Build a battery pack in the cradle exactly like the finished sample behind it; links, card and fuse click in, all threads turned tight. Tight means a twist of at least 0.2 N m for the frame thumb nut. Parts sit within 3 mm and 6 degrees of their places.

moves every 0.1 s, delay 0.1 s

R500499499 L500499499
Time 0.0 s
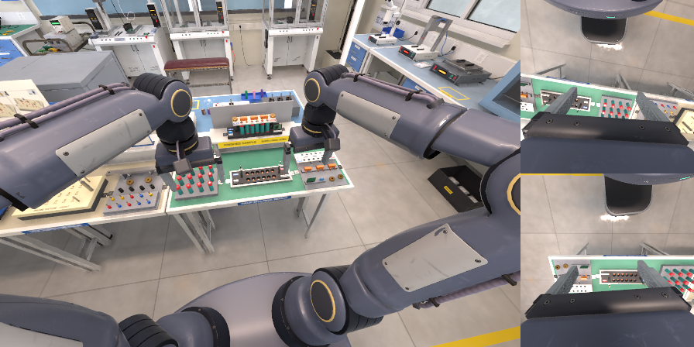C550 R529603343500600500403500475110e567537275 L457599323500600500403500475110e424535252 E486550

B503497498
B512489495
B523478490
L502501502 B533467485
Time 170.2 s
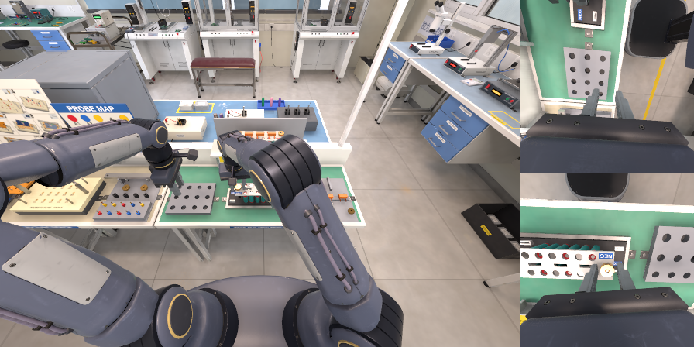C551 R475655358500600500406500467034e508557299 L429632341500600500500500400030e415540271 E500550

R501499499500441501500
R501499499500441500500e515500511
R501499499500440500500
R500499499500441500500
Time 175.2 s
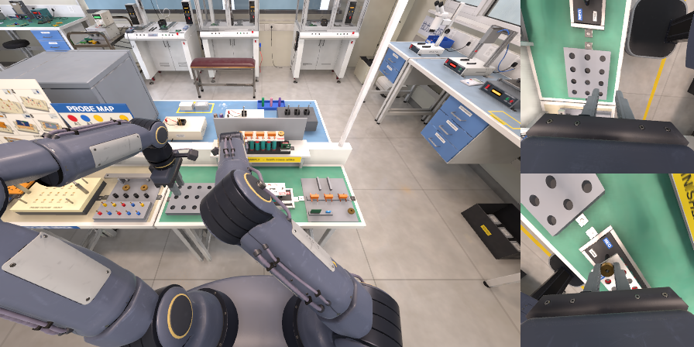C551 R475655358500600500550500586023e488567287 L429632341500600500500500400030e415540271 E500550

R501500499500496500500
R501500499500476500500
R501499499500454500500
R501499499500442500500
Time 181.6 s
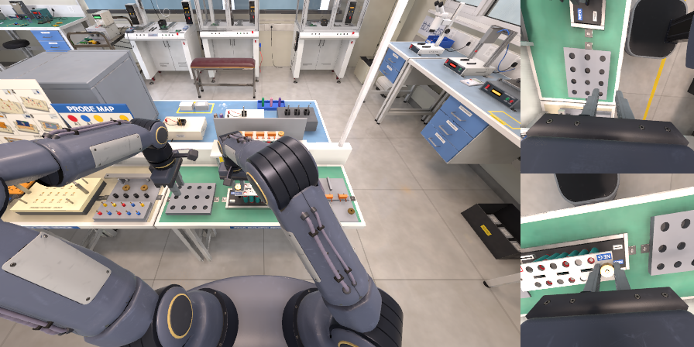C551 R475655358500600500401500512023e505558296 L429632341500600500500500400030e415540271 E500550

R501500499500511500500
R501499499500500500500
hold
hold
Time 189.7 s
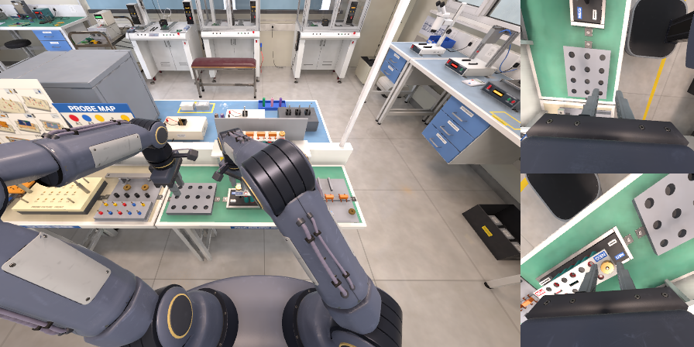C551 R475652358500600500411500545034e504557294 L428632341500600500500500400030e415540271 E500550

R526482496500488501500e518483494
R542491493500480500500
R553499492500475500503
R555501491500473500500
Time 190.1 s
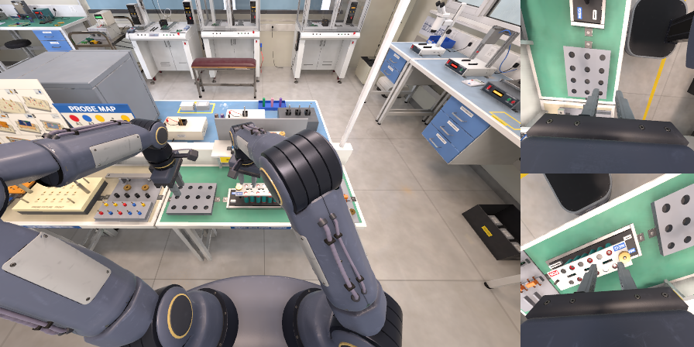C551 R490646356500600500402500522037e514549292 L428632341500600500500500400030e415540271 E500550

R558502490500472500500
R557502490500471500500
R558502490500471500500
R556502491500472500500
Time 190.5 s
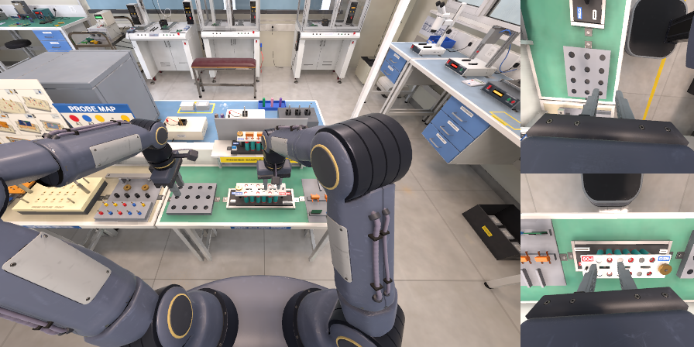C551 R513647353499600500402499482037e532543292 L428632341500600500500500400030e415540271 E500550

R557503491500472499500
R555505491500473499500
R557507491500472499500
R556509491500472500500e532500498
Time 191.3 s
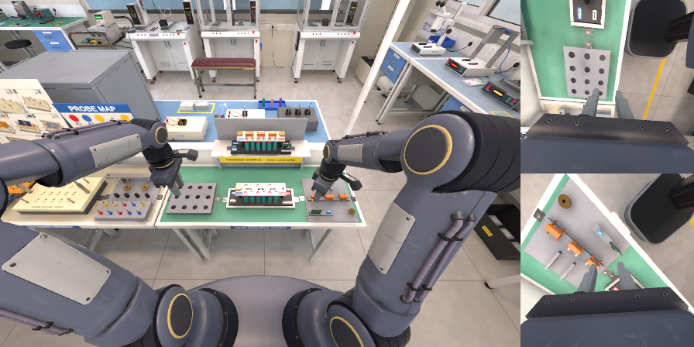C551 R555653347499600500440499420037e557541290 L428632341500600500500500400030e414540271 E500550

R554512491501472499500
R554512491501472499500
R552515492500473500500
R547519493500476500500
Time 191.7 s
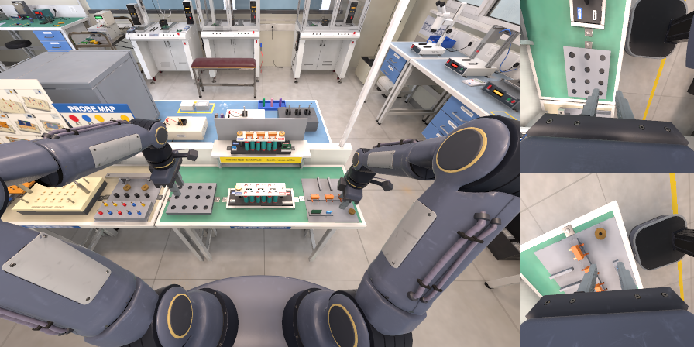C551 R580659344499600500480500402037e572544290 L428632341500600500500500400030e414540271 E500550

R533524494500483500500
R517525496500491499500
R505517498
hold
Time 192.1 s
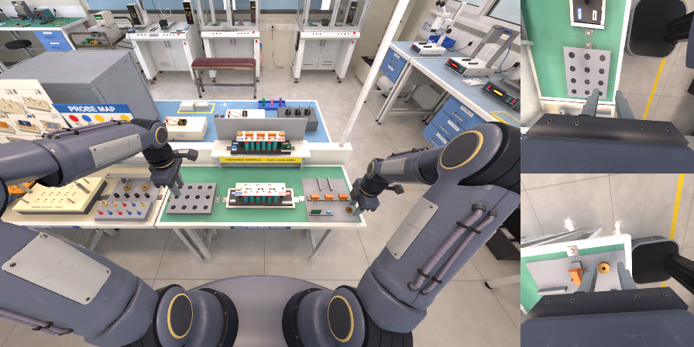C551 R589668342500600499496499400037e577549293 L428632341500600500500500400030e414540271 E500550

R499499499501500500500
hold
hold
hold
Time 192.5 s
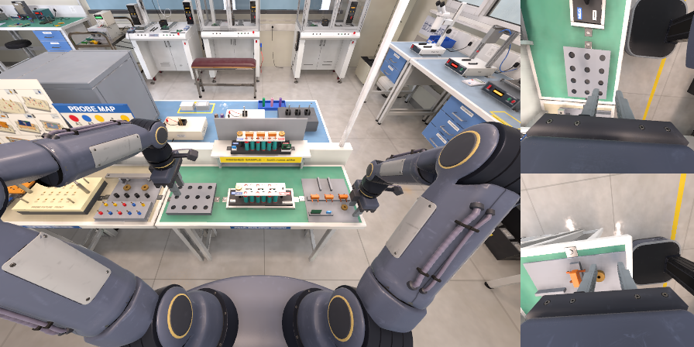C551 R589669342500600500496500400037e578549294 L428632341500600500500500400030e414540271 E500550

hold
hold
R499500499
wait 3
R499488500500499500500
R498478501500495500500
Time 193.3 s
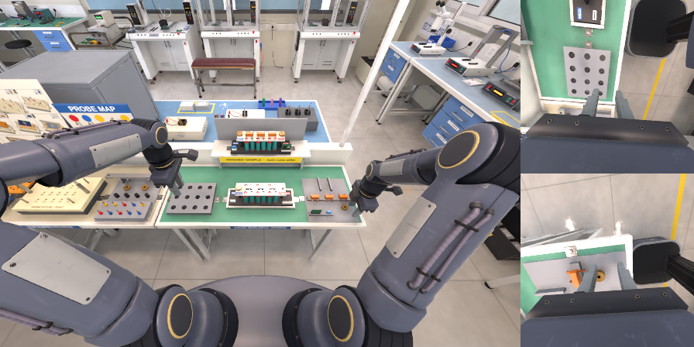C551 R589669342500600500496500400037e577549293 L428632341500600500500500400030e414540271 E500550

R496478502500485500500
R494485503500475499500
R494492504501468499500e500498497
R494496505501465499500
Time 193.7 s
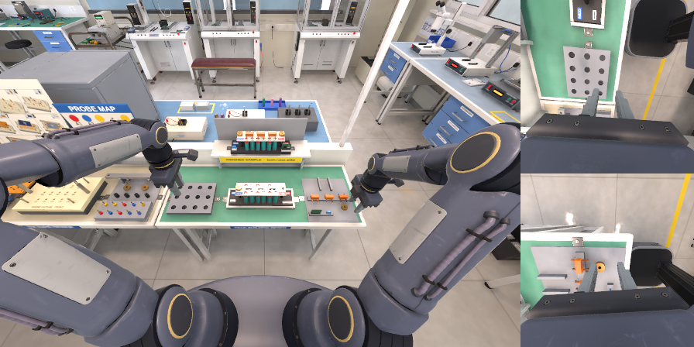C551 R587662343500600500516500401037e577546290 L428632341500600500500500400030e414540271 E500550

R494499505501464499500
R493501505501464499500
R494504504501466499500
R494508504501469499500
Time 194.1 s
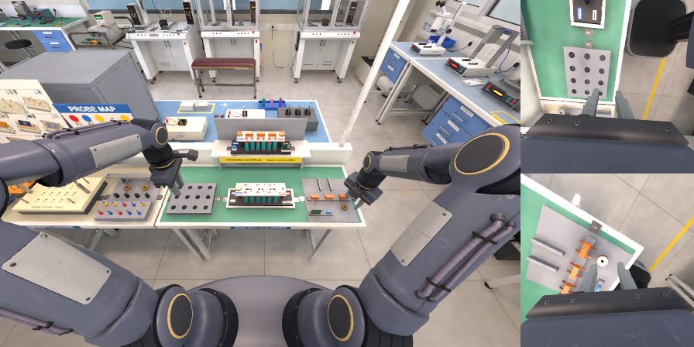C551 R584661346501600502566501425037e579547290 L428632341500600500500500400030e414540271 E500550

R495516503500479500500
R496522501500489500500
R499516500
hold
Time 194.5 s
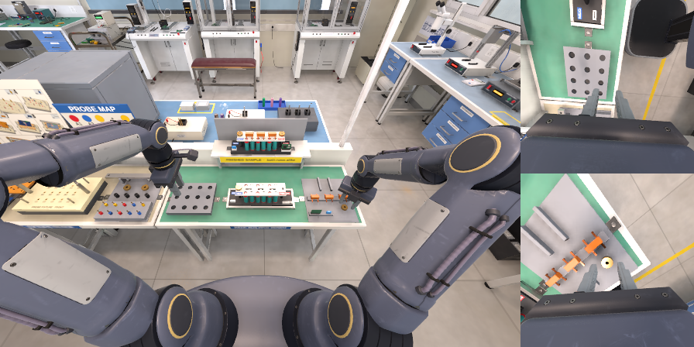C551 R583668347501600502583500445037e581551294 L428632341500600500500500400030e414540271 E500550

R500499499
hold
hold
hold
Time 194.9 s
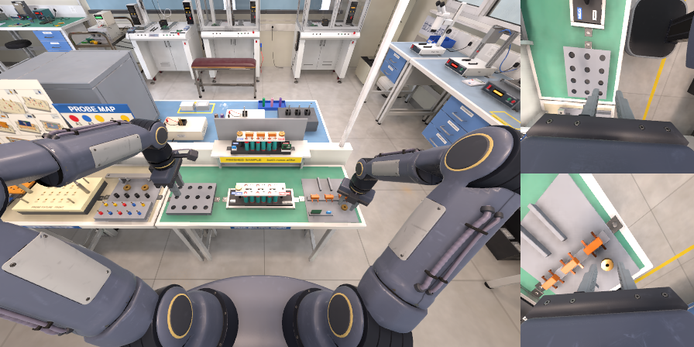C551 R583669347501600503583500445037e581551294 L428632341500600500500500400030e414540271 E500550

R500504499499499500500
R500508499499498501500
R500511499498498501500
R500510499498498501500
R500506500
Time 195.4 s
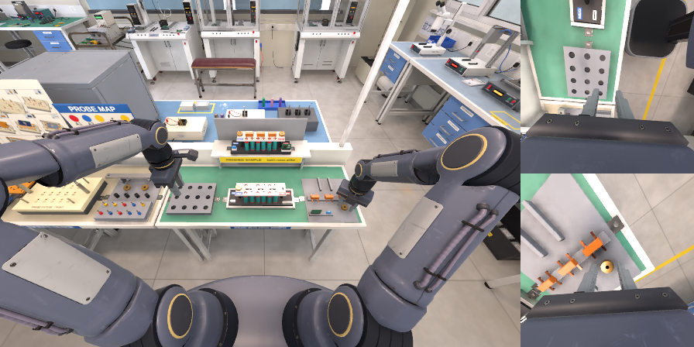C551 R583672347500600500584500446037e582553297 L428632341500600500500500400030e414540271 E500550

hold
hold
R500499499500500500463
hold
hold
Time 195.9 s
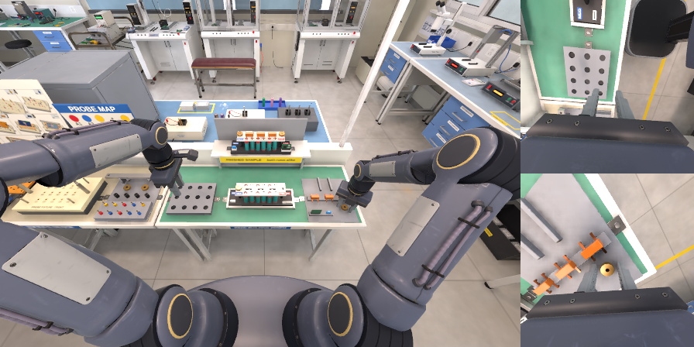C551 R583674347500600499585500447037e582554298 L428632341500600500500500400030e414540271 E500550

hold
hold
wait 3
R499493499
R498485499501499500500
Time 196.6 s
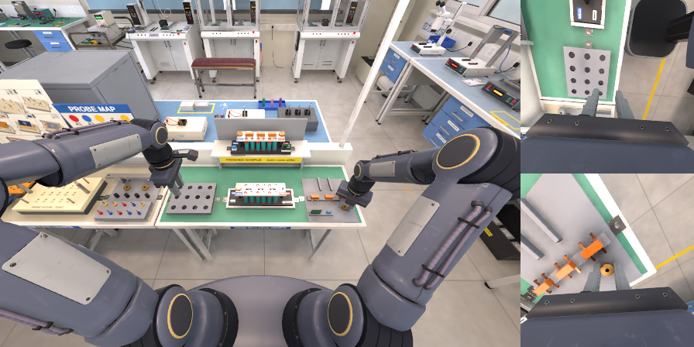C551 R583674347500600499585500447023e582554297 L428632341500600500500500400030e414540271 E500550

R489478501501497500500
R478476503500495500500
R464476506499492500500
R455479508500490500500
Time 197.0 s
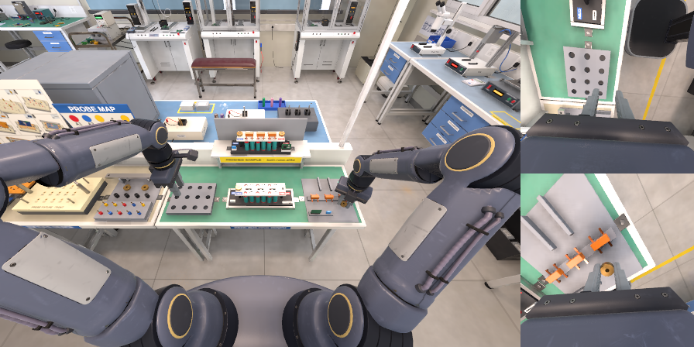C551 R577665348500600500588500452023e579549294 L428632341500600500500500400030e414540271 E500550

R450481508500489500500
R448481508500489500500
R450482508500489500500e480496506
R450483508500489500500
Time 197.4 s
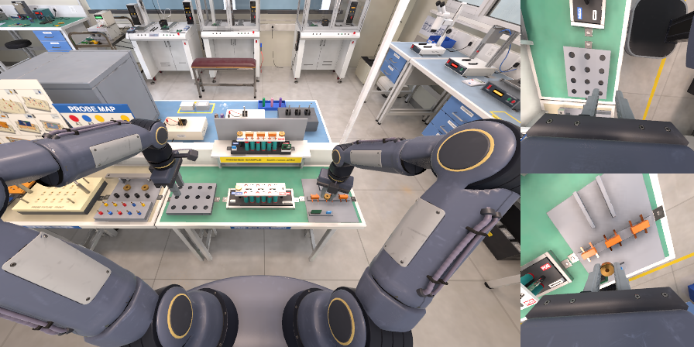C551 R559658351500600500593500464023e574548294 L428632341500600500500500400030e414540271 E500550

R449483508500488500500
R449483509500488501500
R449487508500489501500
R449490508500489500500
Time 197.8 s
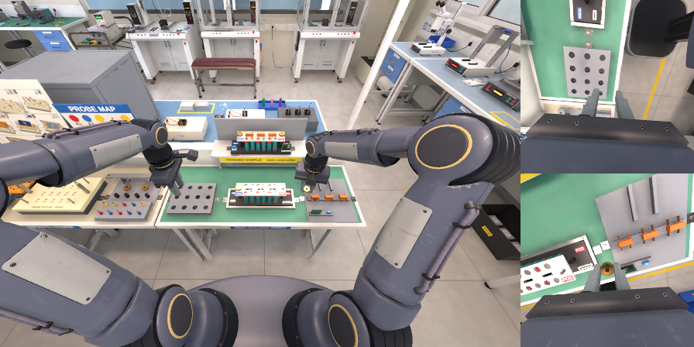C551 R536651355500600500598500482023e564547299 L428632341500600500500500400030e414540271 E500550

R456495507500490500500
R466498506501492500500
R481500503501496501500
R494499500
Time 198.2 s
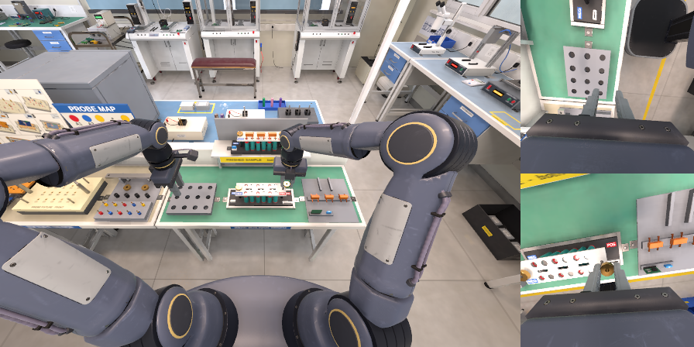C551 R520649358501600500600499494023e557549303 L428632341500600500500500400030e415540271 E500550

hold
hold
hold
R501501499
R501503499499500500500
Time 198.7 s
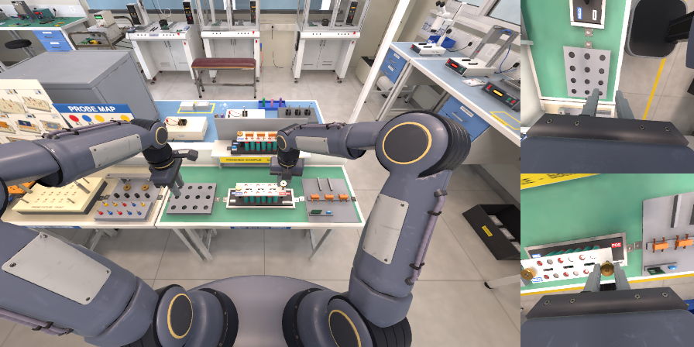C551 R519649358500600500600500494023e558549303 L428632341500600500500500400030e414540271 E500550

R501506498
R501506499
R501505499
R501503499
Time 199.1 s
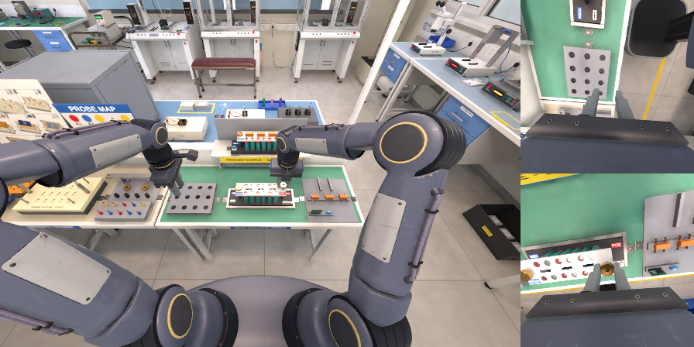C551 R519651358500600499600500494023e557550305 L428632341500600500500500400030e414540271 E500550

hold
hold
hold
R500501499
R500503499
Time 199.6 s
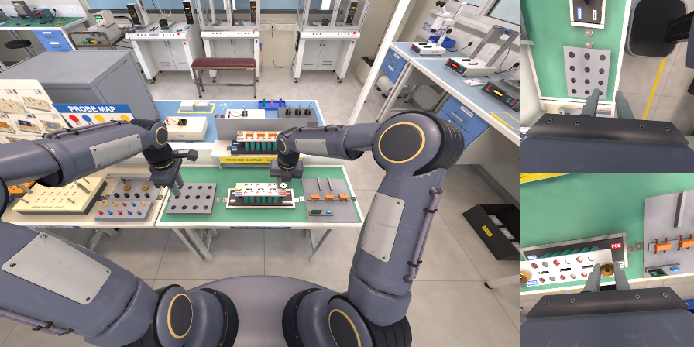C551 R519652358500600499600500494023e557551305 L428632341500600500500500400030e414540271 E500550

R501504499
R501504499500503500500
R500502499500523499500
R500500499500545499500e484495496
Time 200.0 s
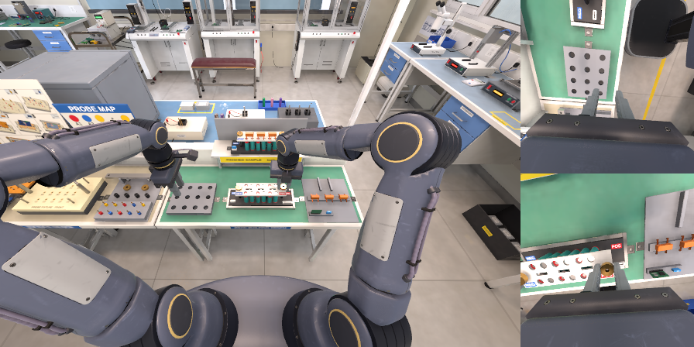C551 R519654358500600499600500491023e556551305 L428632341500600500500500400030e414540271 E500550

R500500499500558499500
R500500499500560499500
R500500499500560499500
R500500499500560499500
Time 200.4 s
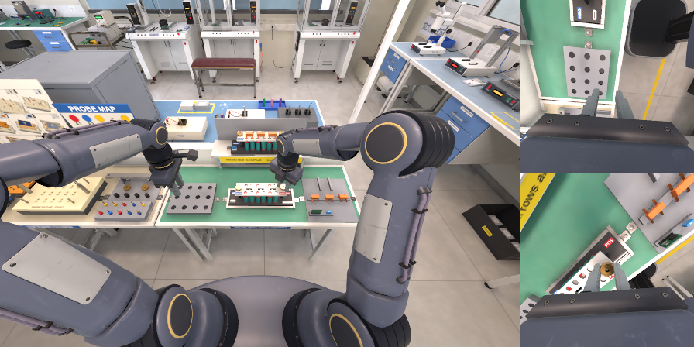C551 R519654358500600499571499429023e551549304 L428632341500600500500500400030e414540271 E500550

R500500499500560499500e478496495
R500500499500559499500
R500500499500559499500
R500500499500560500500
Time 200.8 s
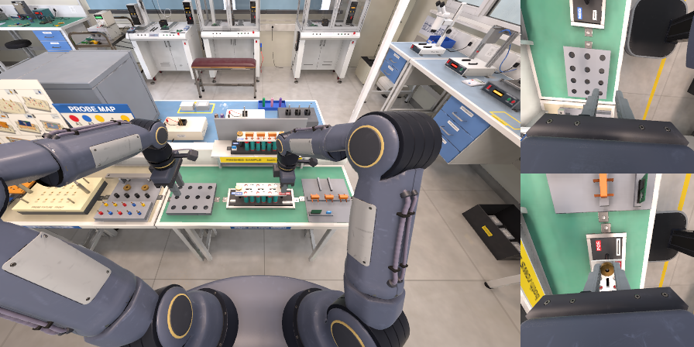C551 R519654358500600499494499400023e543547301 L428632341500600500500500400030e414540271 E500550

R500500499500560500500
R500500499500559499500e476501495
R500500499500560499500
R500500499500560500500
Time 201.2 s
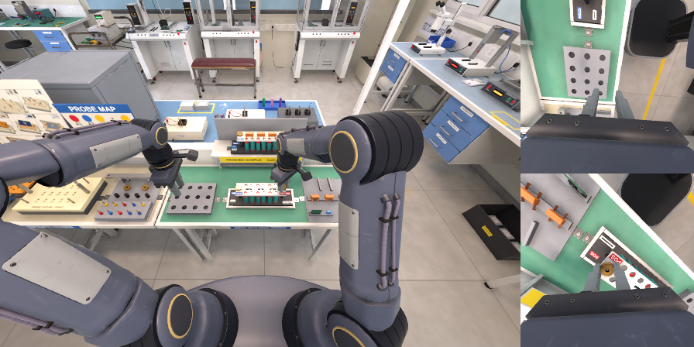C551 R519654358500600499416500446023e532547298 L428632341500600500500500400030e414540271 E500550

R500500499500561500500
R500500499500560499500e473505495
R500500499500560499500
R501500499500559499500
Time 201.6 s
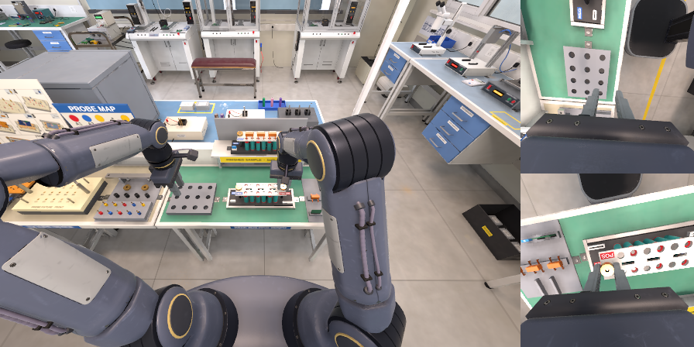C551 R519654358500600499402500518023e525547297 L428632341500600500500500400030e414540271 E500550

R501500499500559499500
R501500499500559499500e472509496
R501500499500561499500
R501500499500560499500
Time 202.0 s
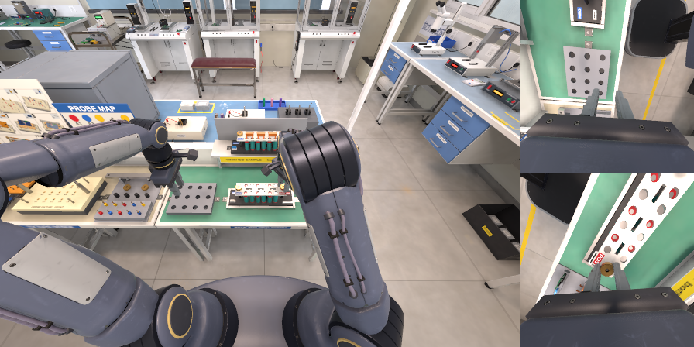C551 R519654358500600499458501591023e512551294 L428632341500600500500500400030e415540271 E500550

R501500499500559499500
R501500499500560499500
R501500499500559499500e473518497
R501500499500556499500
